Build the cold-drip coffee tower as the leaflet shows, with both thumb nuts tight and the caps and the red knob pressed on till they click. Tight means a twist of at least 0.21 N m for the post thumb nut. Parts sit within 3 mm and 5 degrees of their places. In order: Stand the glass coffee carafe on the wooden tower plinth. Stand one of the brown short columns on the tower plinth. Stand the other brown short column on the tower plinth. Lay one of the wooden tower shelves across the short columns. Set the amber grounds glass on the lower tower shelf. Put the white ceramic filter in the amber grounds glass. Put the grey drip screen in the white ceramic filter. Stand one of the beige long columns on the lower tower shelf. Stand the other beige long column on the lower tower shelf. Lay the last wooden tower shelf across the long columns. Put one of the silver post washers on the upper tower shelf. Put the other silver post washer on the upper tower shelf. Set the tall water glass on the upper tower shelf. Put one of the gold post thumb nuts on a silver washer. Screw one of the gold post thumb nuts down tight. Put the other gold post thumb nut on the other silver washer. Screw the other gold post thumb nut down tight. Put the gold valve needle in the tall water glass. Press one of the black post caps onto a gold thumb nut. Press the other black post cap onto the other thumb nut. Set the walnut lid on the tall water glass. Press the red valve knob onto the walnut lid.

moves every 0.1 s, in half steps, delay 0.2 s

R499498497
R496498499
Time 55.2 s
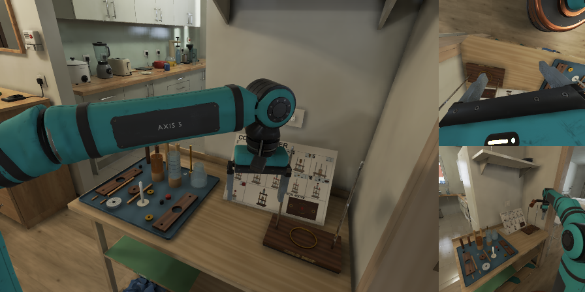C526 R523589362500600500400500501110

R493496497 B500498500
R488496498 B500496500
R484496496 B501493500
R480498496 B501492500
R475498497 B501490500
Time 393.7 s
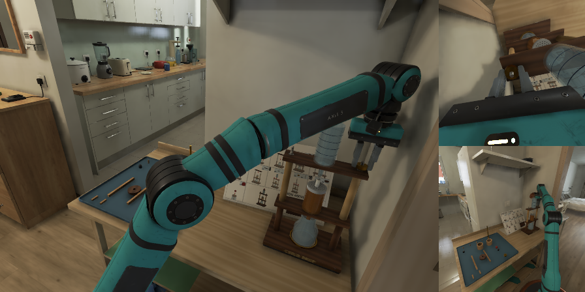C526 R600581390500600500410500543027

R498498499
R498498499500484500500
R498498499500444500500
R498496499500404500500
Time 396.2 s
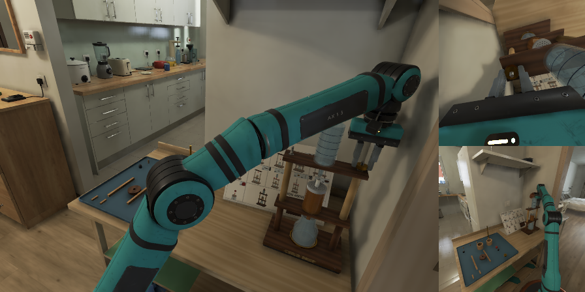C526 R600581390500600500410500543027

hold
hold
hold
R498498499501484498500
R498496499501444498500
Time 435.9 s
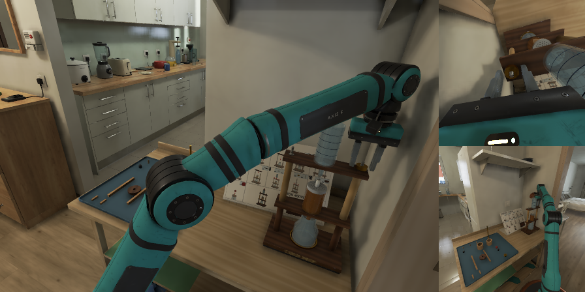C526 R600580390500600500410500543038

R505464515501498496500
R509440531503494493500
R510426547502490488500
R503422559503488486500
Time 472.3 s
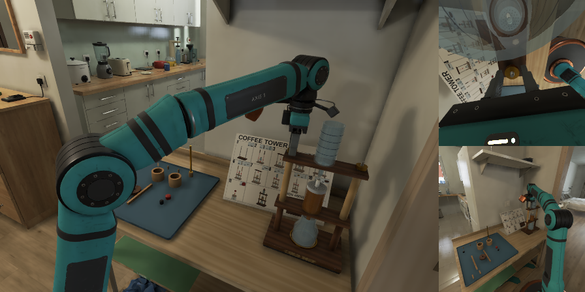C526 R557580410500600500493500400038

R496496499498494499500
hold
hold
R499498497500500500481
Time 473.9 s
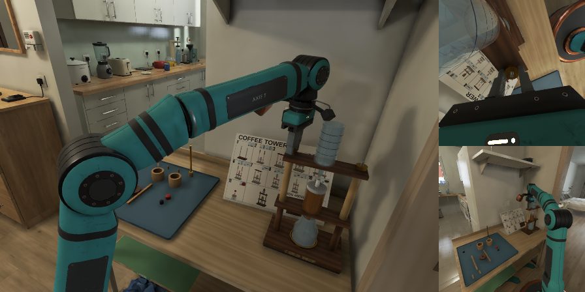C526 R557580410499600500419500441027

R498496499501636498500
R498496499501636498500
R498496499501634498500
R498496499500634500500
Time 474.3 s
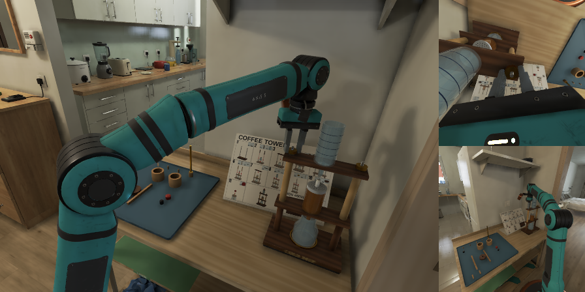C526 R557580410500600500402500520027

R498496499500634500500
R498496499500618500500
R498496499500576500500
R498496499500534500500
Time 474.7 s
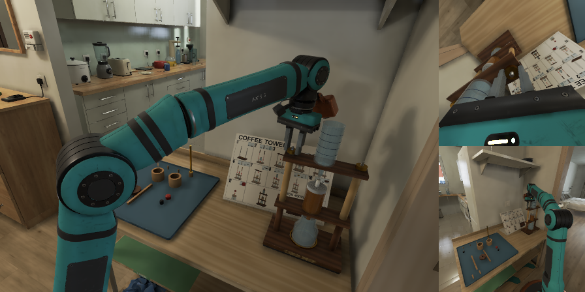C526 R557580410500600500446500584027

hold
hold
hold
R499498497
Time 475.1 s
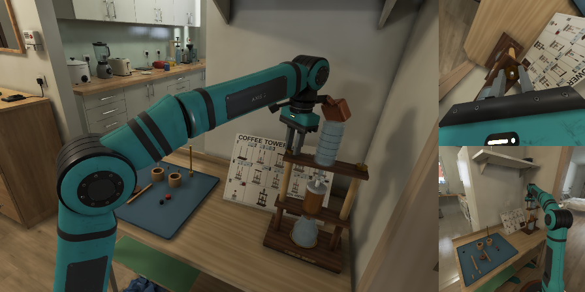C526 R557580410500600500459500591027

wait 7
R499496497500500500511
hold
R496496499
R494496498501500498500
R494496498501496498500
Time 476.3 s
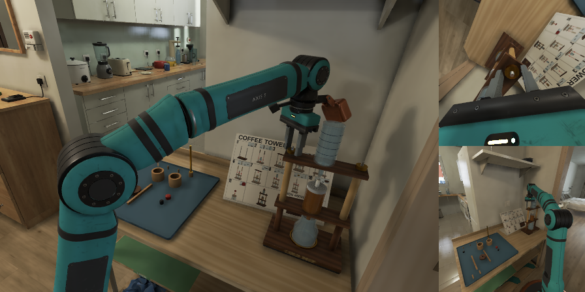C526 R557580410500600500459500591038

R497496497501460498500
R499498497500414500500
R498498499500380500500
R498498499500368500500
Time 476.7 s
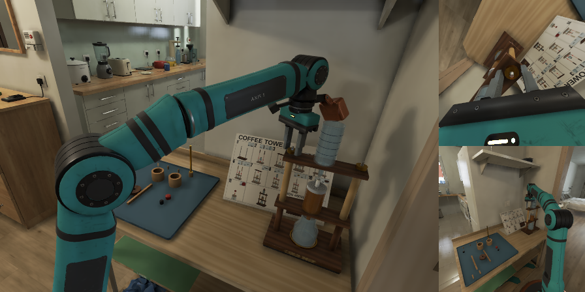C526 R557580410501600500441500581038

R496496499500366500500
R497496497500366500500
R497496497500366500500
R499496497500366500500
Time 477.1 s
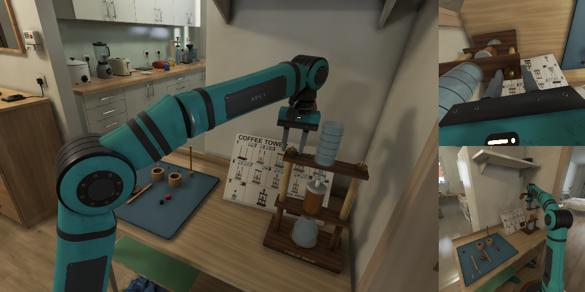C526 R557580410500600500401500512038

R499498497500366500500
R499498497499366502500
R497498497499366502500
R497496497499366502500
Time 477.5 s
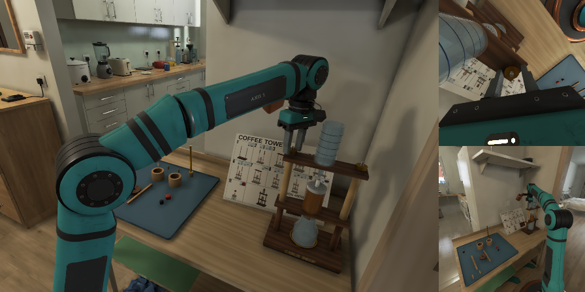C526 R557580410500600500424501435038

R497496497500366500500
R499496497500372500500
R498498499500408500500
R498498499500452500500
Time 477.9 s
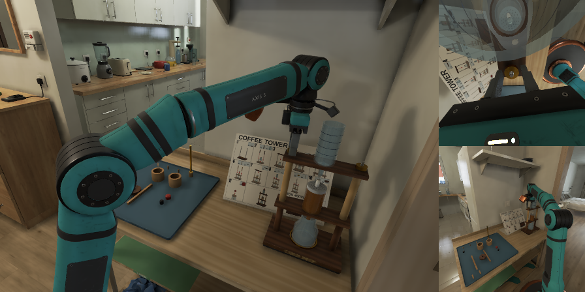C526 R557580409500600500495500400038

hold
hold
hold
R497496497500502500481
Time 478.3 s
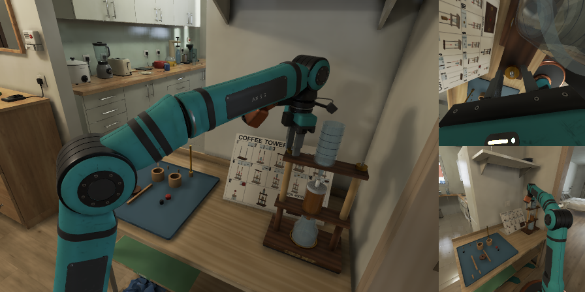C526 R557580410500600500516500401038

hold
R499496497500500500500
hold
R498496499500520500500
R498496499500564500500
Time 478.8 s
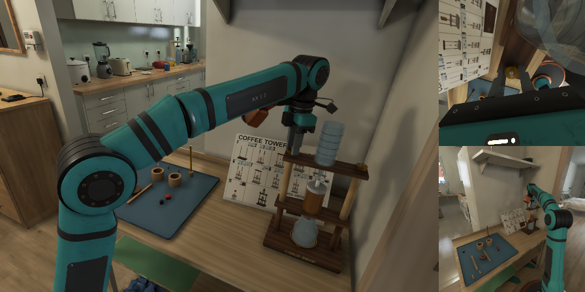C526 R557580410499600500516500401029

R498496499500606500500
R498496499500628500500
R499496497500634500500
R499496497500634500500
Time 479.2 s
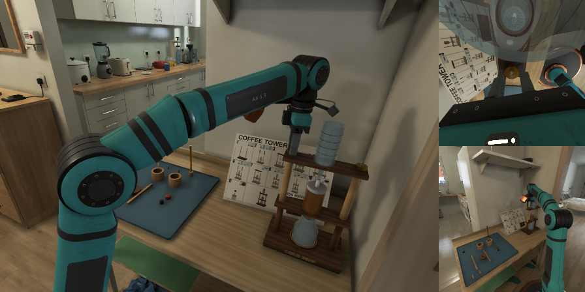C526 R557580410500600500465500406029

R499496497500634500500
R499496497500634500500
R499496497500634500500
R497496497500634500500
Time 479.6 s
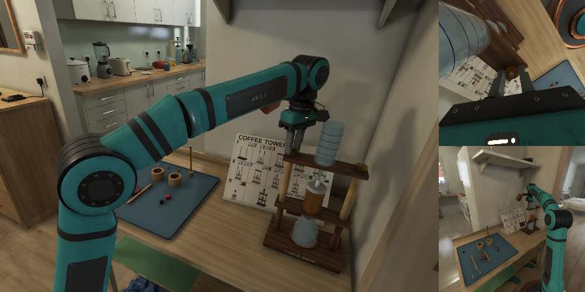C526 R557580410500600500408500462029

R497496497500632500500
R497496497500632500500
R497496497500634500500
R497496497500634500500
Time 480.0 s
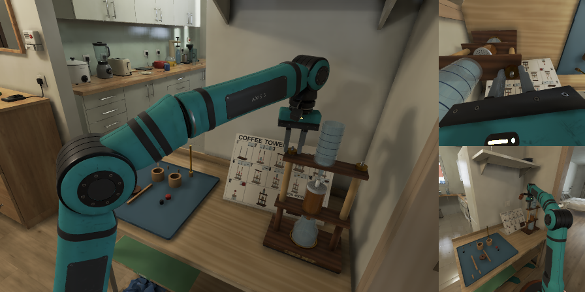C526 R557580410500600500409500541029

R496496499500614500500
R496496499500570500500
hold
hold
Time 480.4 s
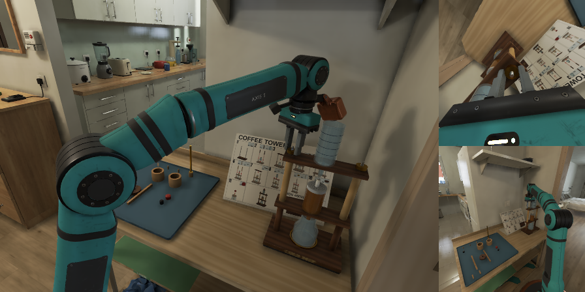C526 R557580410500600500457500590029

hold
R497496497500500500510
hold
hold
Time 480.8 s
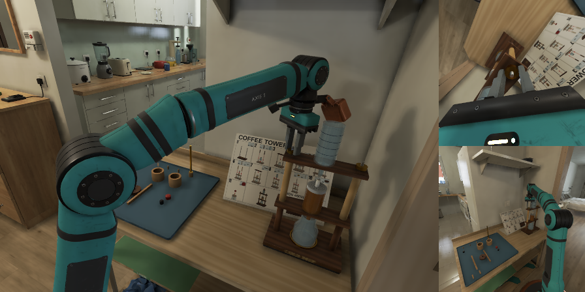C526 R557580410500600500459500591032

hold
R498498499500494500500
R498498499500458500500
R498496499500414500500
R499496497500380500500
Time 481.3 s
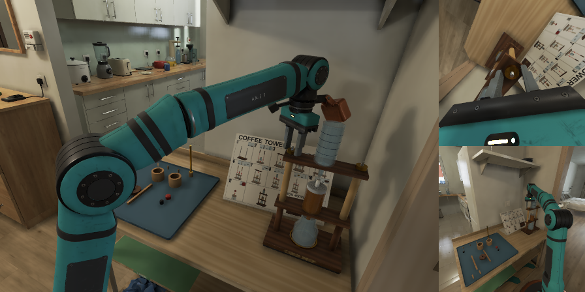C526 R557580410500600500457500590039

R499496497500368500500
R497498497502366501500
R497498497502366501500
R497498497502366501500
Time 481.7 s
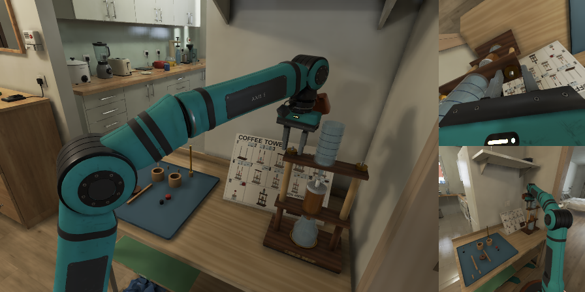C526 R557580410500600500409500541039

R499496497500366500500
R498496499500366500500
R498496499500366500500
R496498499500366500500
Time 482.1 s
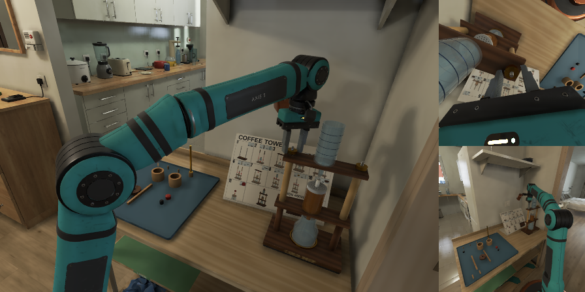C526 R557580410500600500408500461039

R497498497500368500500
R497498497500368500500
R499496497499372502500
R499496497499406502500
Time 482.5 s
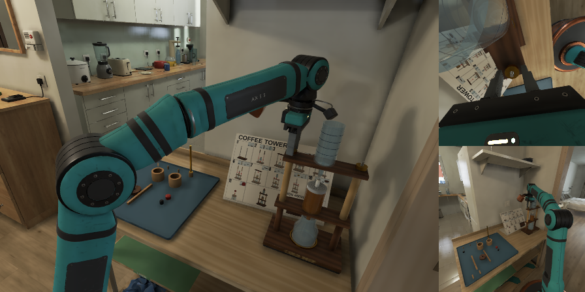C526 R557580410500600501465501406039

hold
hold
hold
R496498499501500498480
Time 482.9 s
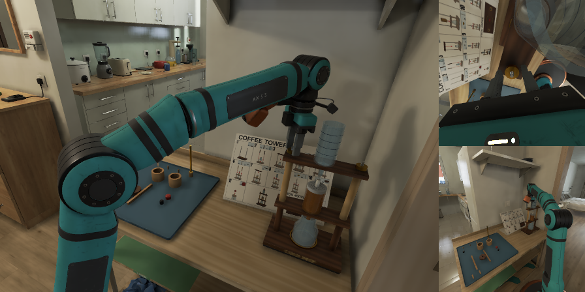C526 R557580410499600500516500401039

hold
hold
hold
R496498499500506500500
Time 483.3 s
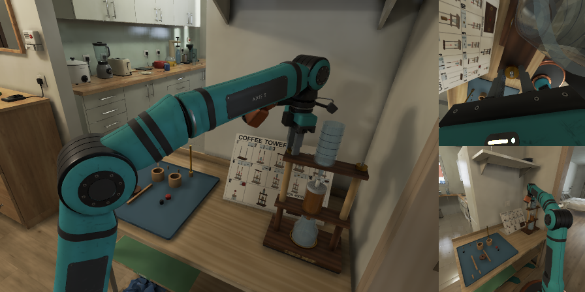C526 R557580410500600500516500401029

R496498499500542500500
R496498499500586500500
R496498499500620500500
R496498499499632502500
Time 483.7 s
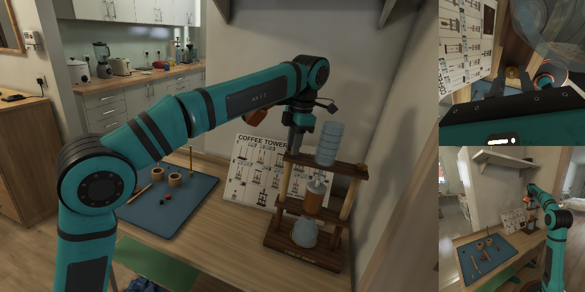C526 R557580410500600500495500400029

R498498499499636502500
R498498499500636500500
R498498499500636500500
R498496499501634498500
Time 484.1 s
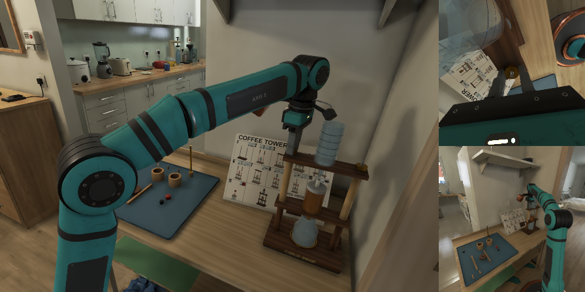C526 R557580410499600500424500435029

R498496499503634499500
R498496499501636498500
R498496499501636498500
R498496499501636498500
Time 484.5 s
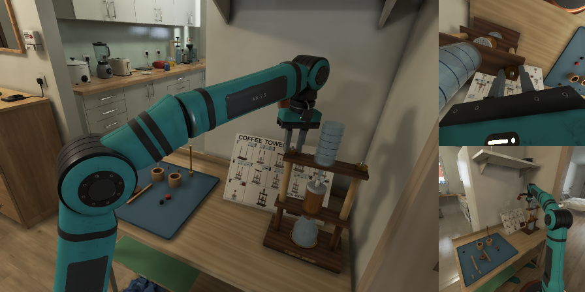C526 R557580410500600500401500511029

R498496499501634498500
R498496499501630498500
R498496499501594498500
R498496499501550498500
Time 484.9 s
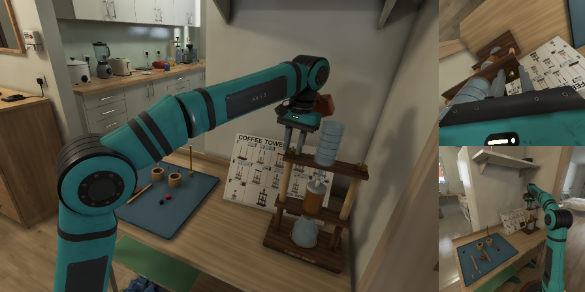C526 R557580410500600500440500580029

hold
hold
hold
R499498497500500500500
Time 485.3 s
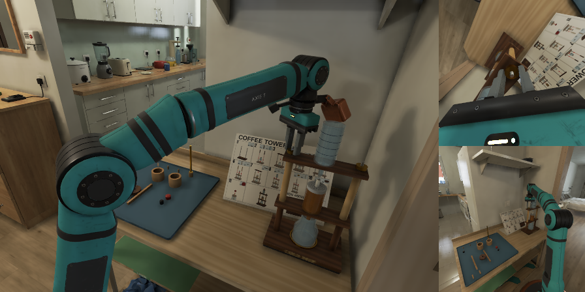C526 R557580410500600500459500591029

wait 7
R499496497500500500510
R499496497500500500509
R496496499
R496496499501500498500
R496496499501494498500
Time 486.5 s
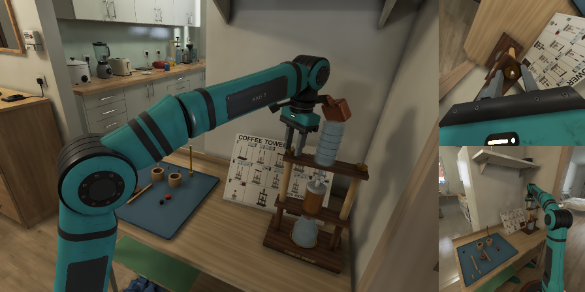C526 R557580410500600500459500591038

R497496497501456498500
R497498497500410500500
R497498497500378500500
R498498499500368500500
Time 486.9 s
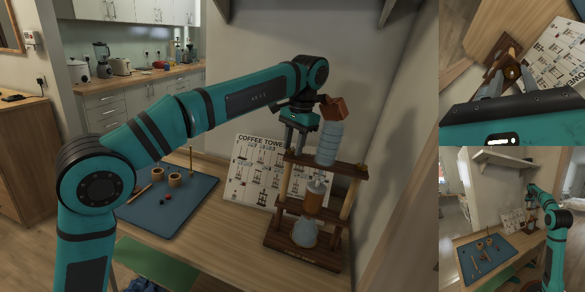C526 R557580410500600500439500579038

R498496499500366500500
R498496499500366500500
R497496497500366500500
R497498497500366500500
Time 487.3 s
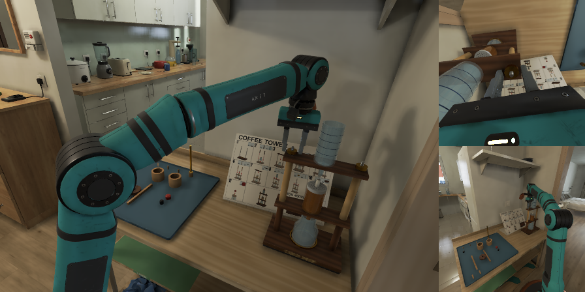C526 R557580410500600500400500510038

R497498497500366500500
R499498497500366500500
R499496497499366502500
R499496497499366502500
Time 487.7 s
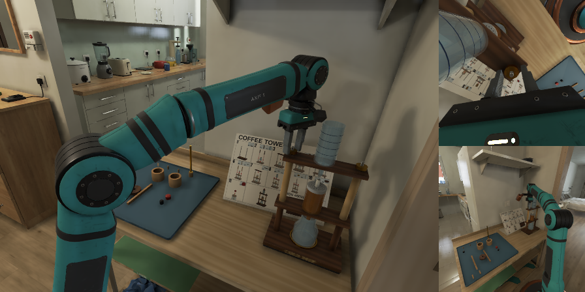C526 R557580410501600500425501434038

R497496497499366502500
R496498499500374500500
R496498499500412500500
R498498499
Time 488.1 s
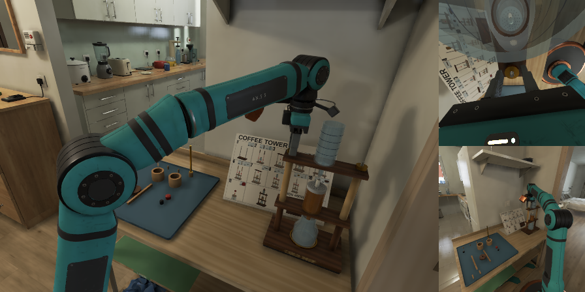C526 R557580409500600500497500400038

hold
hold
hold
R497496497500500500481
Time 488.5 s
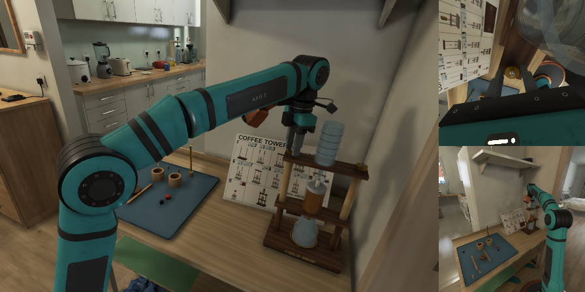C526 R557580410499600500516500401038

hold
hold
hold
R499496497500508500500
R499496497500546500500
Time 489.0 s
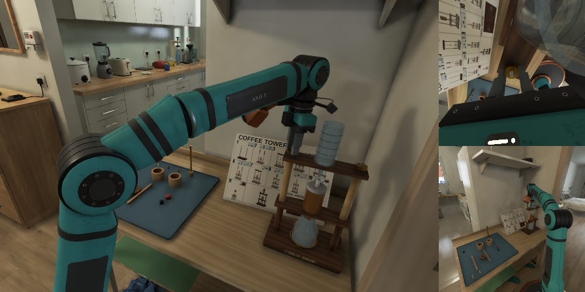C526 R557580410499600500516500401027

R498496499500590500500
R498496499500622500500
R498496499500632500500
R499496497500632500500
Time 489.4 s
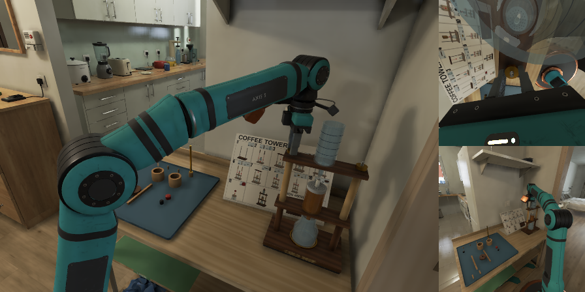C526 R557580410499600500473500404027

R499496497500634500500
R499496497500634500500
R499496497500634500500
R497496497500634500500
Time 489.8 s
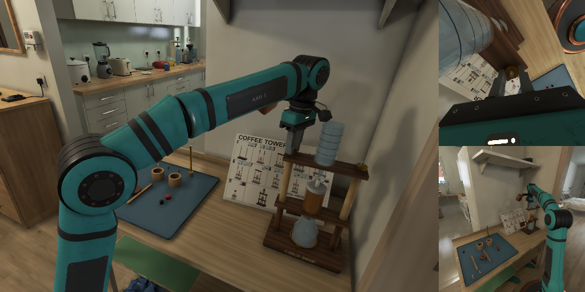C526 R557580410499600501411500454027

R497496497500634500500
R497496497500634500500
R497496497500634500500
R497496497500634500500
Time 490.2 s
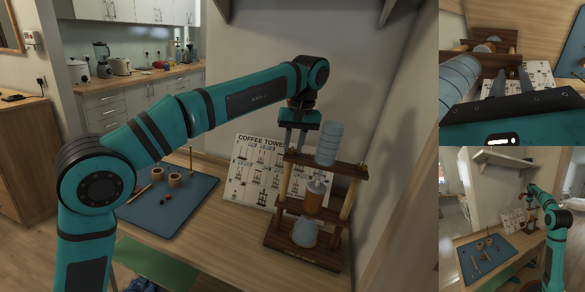C526 R557580410500600501406500534027

R497496497500626500500
R497496497500588500500
hold
hold
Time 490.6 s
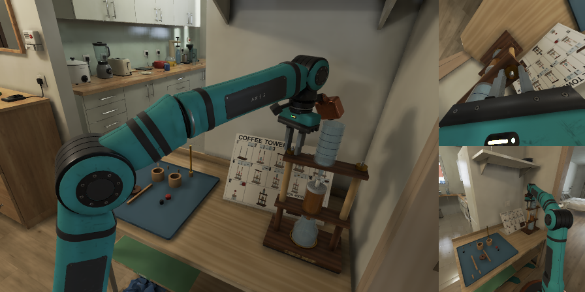C526 R557580410501600501454500589027

hold
hold
R496496499500500500511
hold
hold
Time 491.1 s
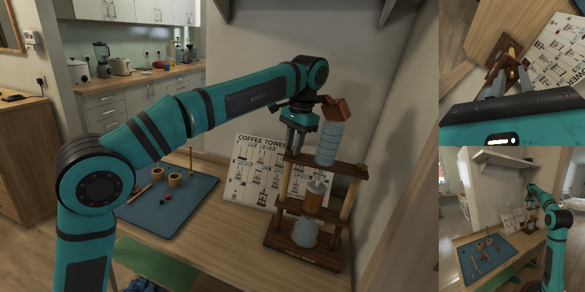C526 R557580410501600501459500591031

hold
R499498497500476500500
R499496497500432500500
R499496497500392500500
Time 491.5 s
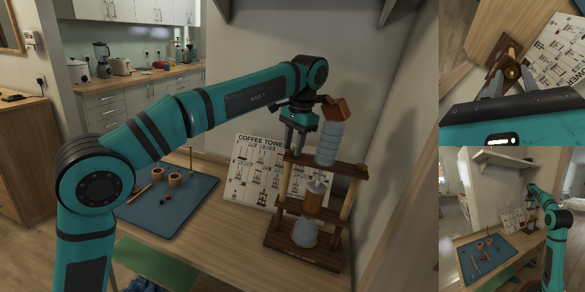C526 R557580410501600500459500591038

R499496497500370500500
R497498497500366500500
R497498497500366500500
R496498499500366500500
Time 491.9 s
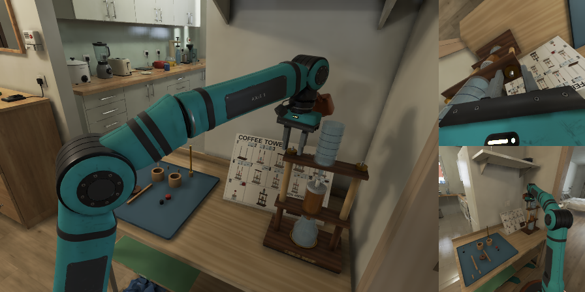C526 R557580410500600500413500549038

R498496499500366500500
R498496499500366500500
R499496497500366500500
R497498497499366502500
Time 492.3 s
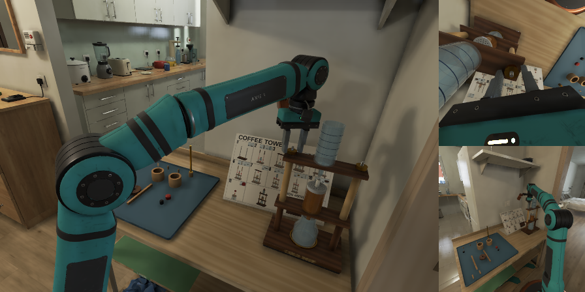C526 R557580410500600500405500469038

R497498497499366502500
R499498497499366502500
R499496497500366500500
R499496497500392500500
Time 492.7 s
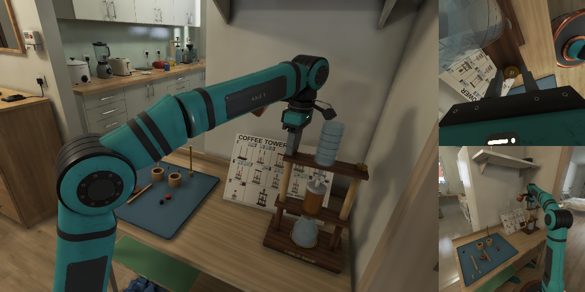C526 R557580410500600500458500409038

R496496499500436500500
hold
hold
R499498497
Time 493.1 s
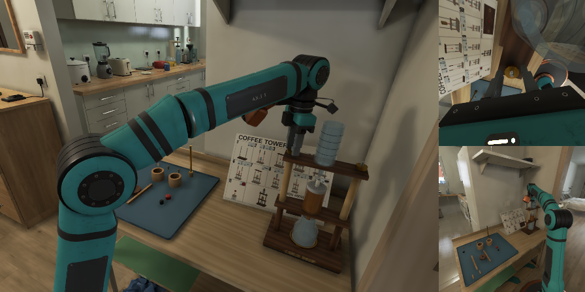C526 R557580410499600500516500401038

R499498497500500500481
hold
hold
hold
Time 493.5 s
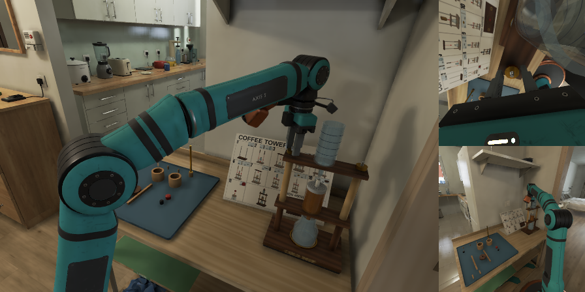C526 R557580410499600500516500401029

R498496499500508500500
R498496499500546500500
R498496499500590500500
R498496499500622500500
R498496499500632500500
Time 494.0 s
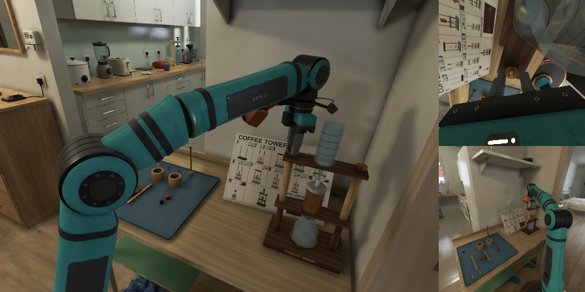C526 R557580410499600500502500400029

R498496499500634500500
R498496499500636500500
R498496499500636500500
R498496499501636498500
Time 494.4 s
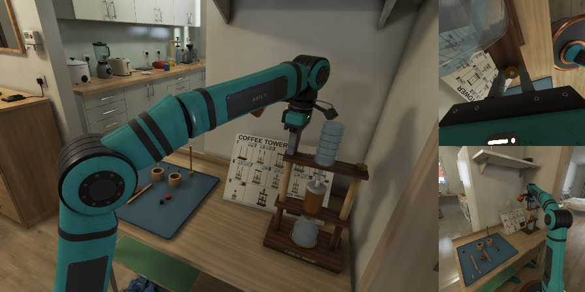C526 R557580410499600500430500429029

R498496499501634498500
R498496499501634498500
R498496499501634498500
R498496499501636498500
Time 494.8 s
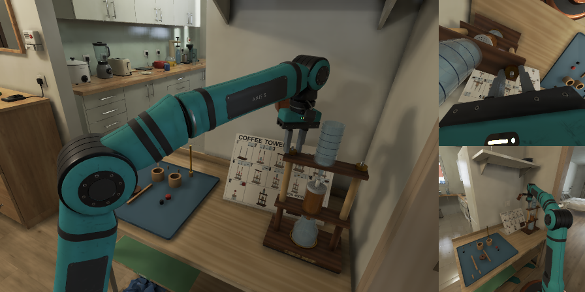C526 R557580410500600500400500503029

R498496499501636498500
R498496499501628498500
R498496499501590498500
hold
